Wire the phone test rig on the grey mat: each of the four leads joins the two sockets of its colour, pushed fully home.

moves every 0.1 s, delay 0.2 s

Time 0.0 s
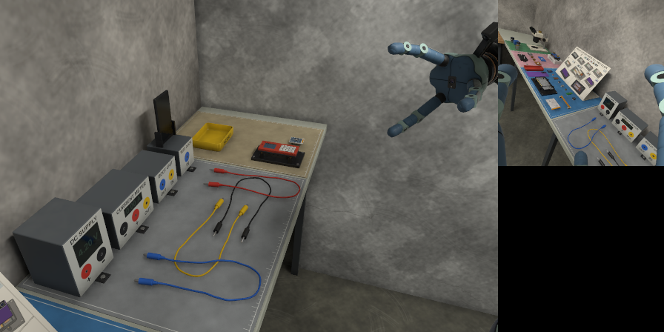C532 R562561399415507448449518584142t500418647i571541647m429541647e612501365

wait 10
B503499505
B512498517
B523496534
B534495549
B542494561
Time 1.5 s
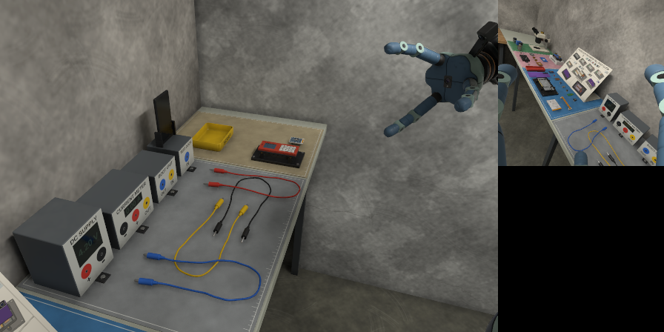C532 R559561399417507445447517583142t500418647i571541647m429541647e610501366

B545494566
B545494568
B543494565
B538494556
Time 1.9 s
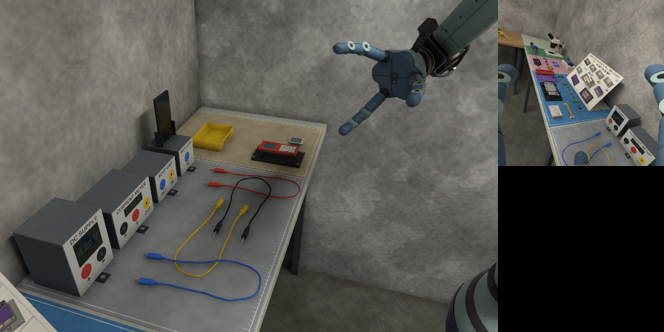C532 R536561400430507429430518570142t500418647i571541647m429541647e593501379

B529495542
B518497527
hold
hold
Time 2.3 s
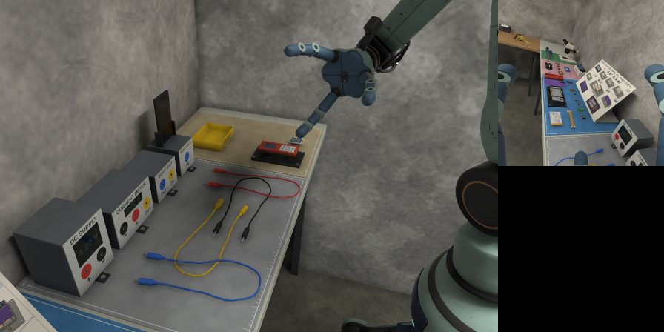C532 R522561399440507420422518560142t500418647i571541647m429541647e582501385

hold
hold
hold
hold
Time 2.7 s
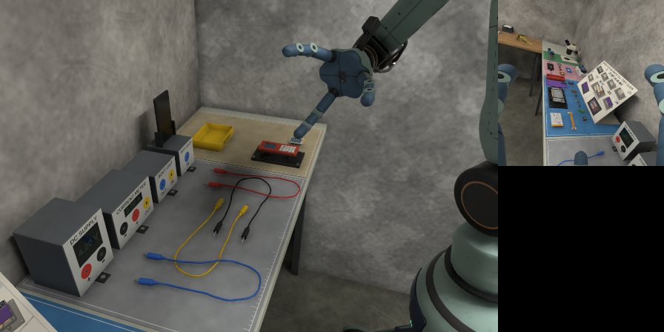C532 R522561398441507420422517560142t500418647i571541647m429541647e581501385

hold
R500499500
R500496500e500496500
R500490500e501490500
R500483500e501483500
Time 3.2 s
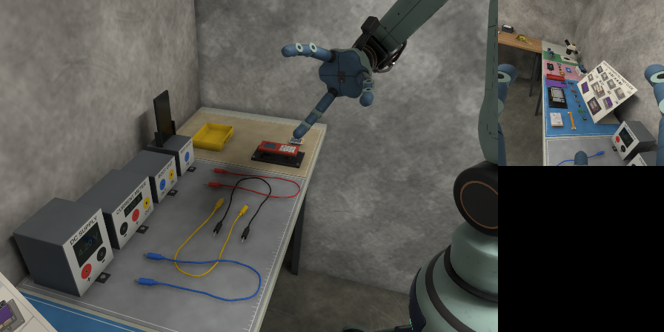C532 R522560398441507420422518560142t500418647i571541647m429541647e581500385

R500478500e502480499
R499473500e503479497
R499475500e502479498
R500478500e501479500
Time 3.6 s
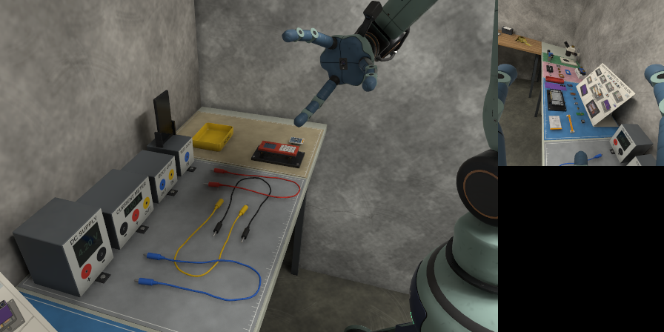C532 R522554398441507420422518560142t500418647i571541647m429541647e581494385

R500480501e500479502
R500478501e501478501
R499478500500500501500e500478501
R499479500e500478502
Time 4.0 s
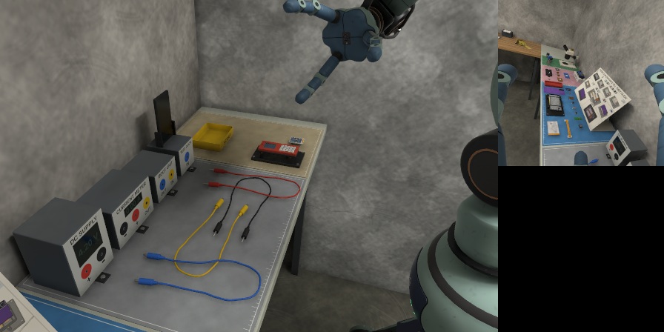C532 R522543399441507420422518560142t500418647i571541647m429541647e582485384

R500481500e500477503
R500480500e500476503
R499480500e500476503
R500482500e500476504
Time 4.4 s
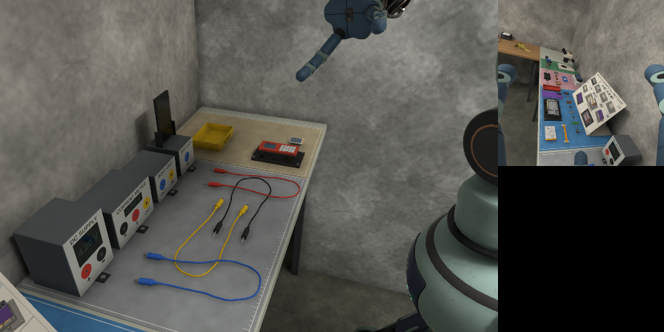C532 R522534399440506420422517560142t500418647i571541647m429541647e582475385

R500486500e499477507
R500493500500500499500e499483507
R500500500
hold
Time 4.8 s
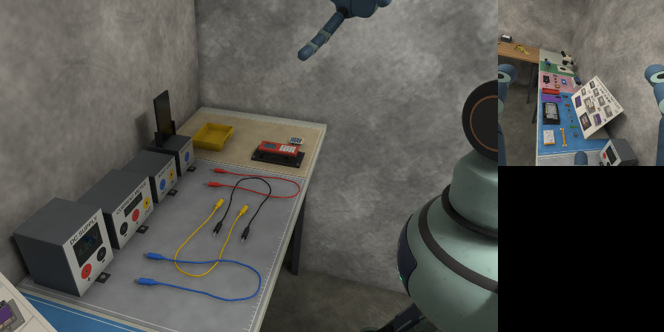C532 R522526399440506420422517560142t500418647i571541647m429541647e582465387

hold
hold
R499498500
R492501503502502499500t500511500i491495500m509495500
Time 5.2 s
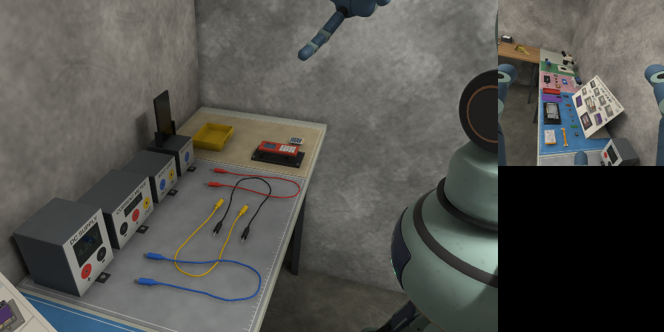C532 R522526398440507420422518560142t500418647i571541647m429541647e582464388

R481504508505506496500t500512500i490494500m510494500
R471509513506511493500t500511500i491495500m509495500
R464516517505516490500t500507499i491495499m509495499
R462523518503520487500t500506500i491495500m509495500
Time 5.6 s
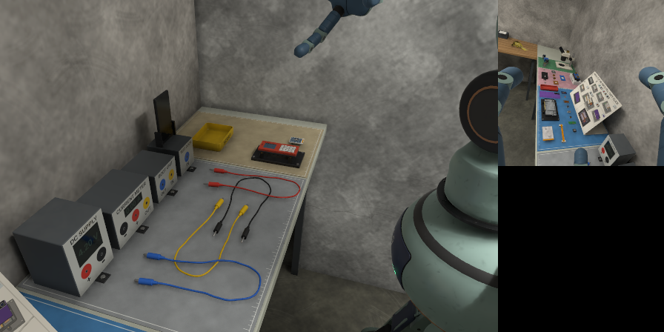C532 R516527401436513424426518565126t500429647i562536647m438536647e582463387

R464528518500523485500t500505500i491495500m509495500
R468533517497526483500t500506500i490494500m510494500
R472537515495527482500t500507500i490494500m510494500
R475540514494527481500t500508500i490494500m510494500
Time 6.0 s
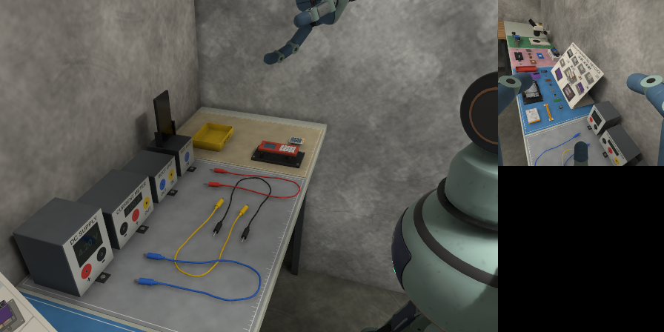C532 R502537408423526442448527581109t500435647i553531647m447531647e582463386

R477542514493527480500t500508500i490494498m510494498
R479544514493527479500t500508500i490494494m510494494
R482545513494527479500t500508499i490494490m510494490
R484545512494528479500t500508500i489494488m511494488
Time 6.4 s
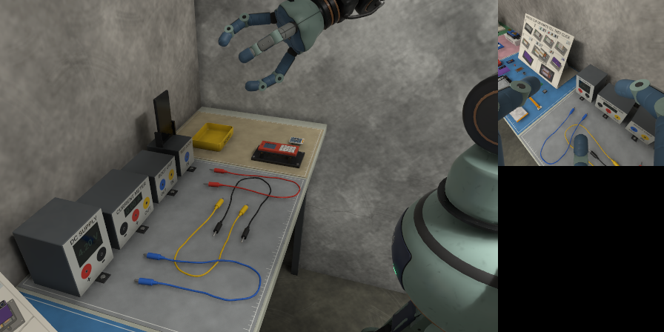C532 R491554415416544470491544589084t500444647i541524647m459524647e581464386

R485546511494528479500t500512494i490494491m510494491
R486547510497527479500t500512491i490494495m510494495
R487547509500524479500t500512489i491495499m509495499
R488549509505519478500t500512491i495497500m505497500
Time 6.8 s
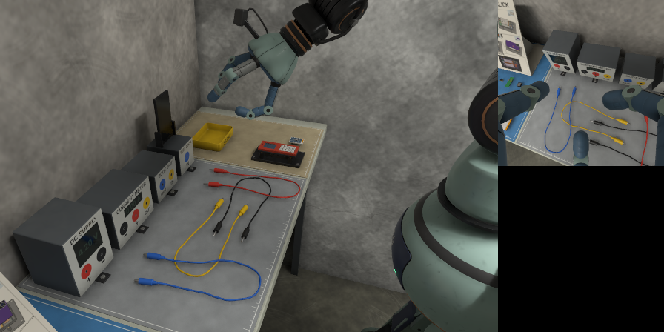C532 R484574421426567495539548578056t500456645i527516634m473516634e574465390

R488549509512511477500t500509495i495498500m505498500
R489549508515507476500t500507498i496498500m504498500
R490548508514510478500t500505500
R492549508512516481500t500505500
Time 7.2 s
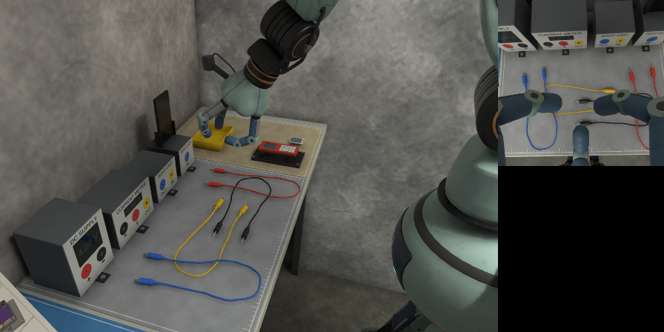C532 R479596426453587518571525566033t500471633i520511633m480511633e555471394

R492549508511522484500t500507500
R493548506510525487500t500504498i497498498m503498498
R495546505509524489500t500503500i500500499m500500499
R496540504509520492500t500501500i501500500m499500500
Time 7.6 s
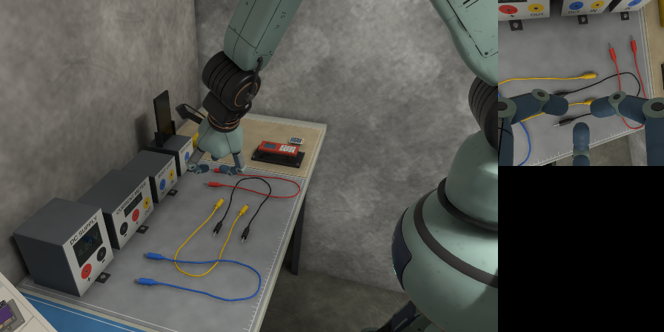C532 R477617430487591540587491549024t500478633i516510633m484510633e531487394

R498533503507515494500
R499523502505510496500
R499511502
hold
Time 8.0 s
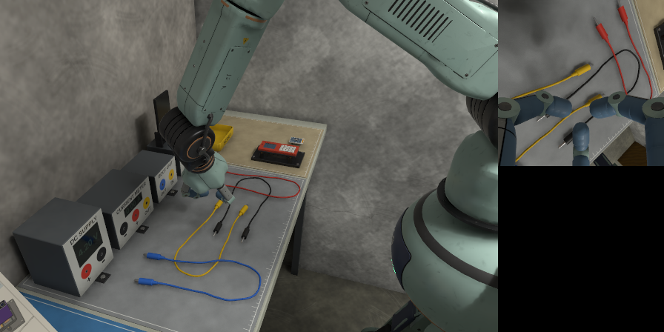C532 R476636432515585551595473517022t500481633i517509632m483509632e511510393

R500500500500500501500
hold
hold
R500508508500502500500t500501499i499500499m501500499
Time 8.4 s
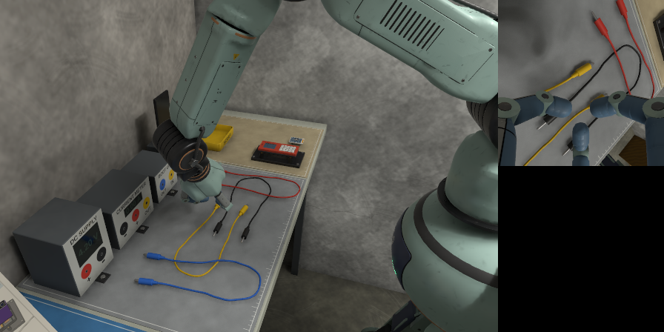C532 R476638432516584552595473514022t500481633i517509633m483509633e511511393

R500518517500504500500t500503498i496498498m504498498
R500523521500504500500t500501499i499500499m501500499
R499522520500504500500t500502499i497498498m503498498
R499521519500504500500t500504498i494497497m506497497
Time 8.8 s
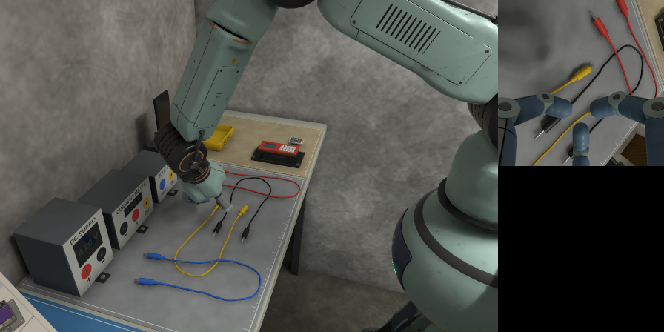C532 R476642435518584551596473511020t500482632i516509632m484509632e509515396

R499520518500504500500t500505497i493496496m507496496
R499517512t500502502i500500503m500500503
R500513504t500499502i502501502m498501502
R500510500t500497503i504502504m496502504
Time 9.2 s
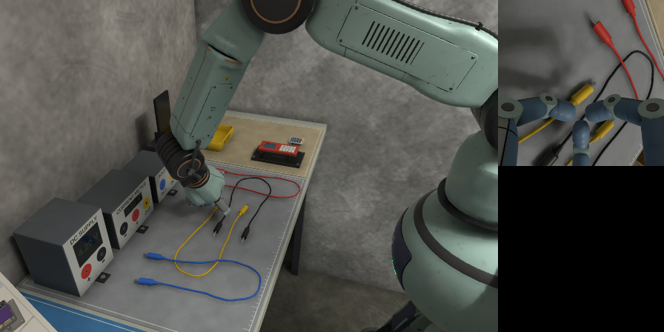C532 R476651444522584550596472505009t500486630i510506629m490506629e507524402

R500508500t500499501i501501502m498501502
R500505500i501500501m499500501
Rt500501500
Rm499499501
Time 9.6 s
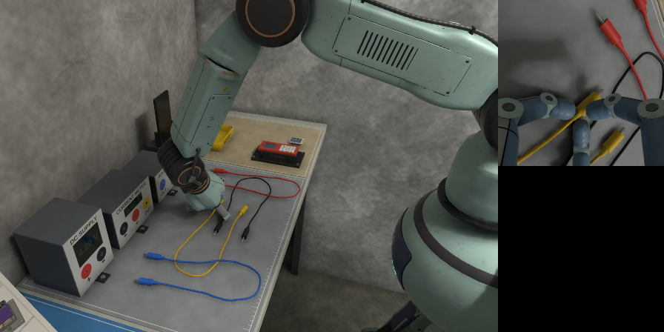C532 R476656445522584550596472505013t500484632i513507632m488508632e505528403

hold
Rm498499501
Rt500505500m503497501
hold
Rt500505500m503497500
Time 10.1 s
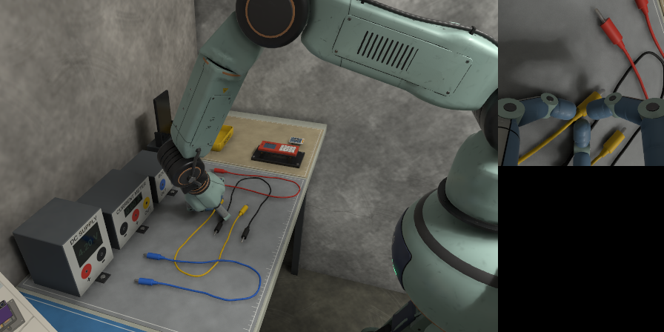C532 R476656445522584550596472505013t500485632i513507632m489508632e505528403

Rt500505500m505496499
Rt500499500
Rt500501499i498499499m502497498
Rt500504497i494497497m505495495
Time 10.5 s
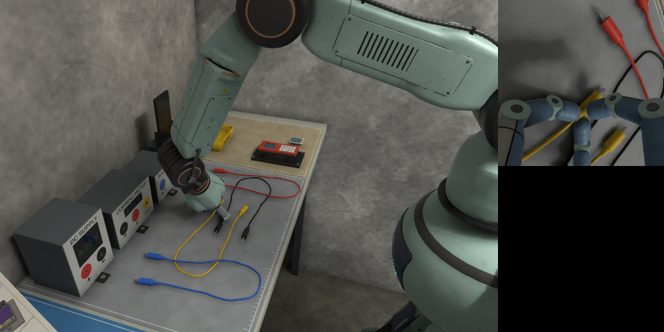C532 R476656444522584550596472505008t500491633i513508632m491507634e505528402

hold
hold
R500502501t500505497m506495495
Ri496498499m507494495
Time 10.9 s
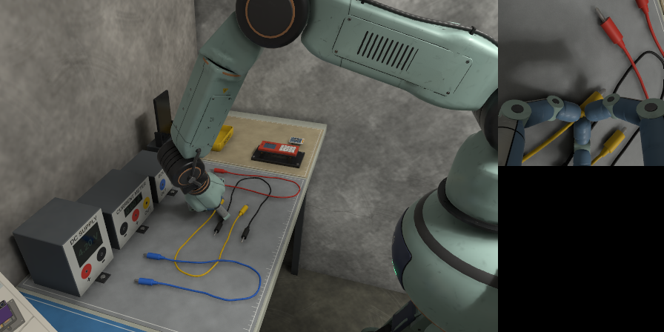C532 R476656444522584550596472505005t500491633i510506630m491507633e505528403

Rt500506496m507494494
Ri495497498m508493493
hold
hold
R500499501
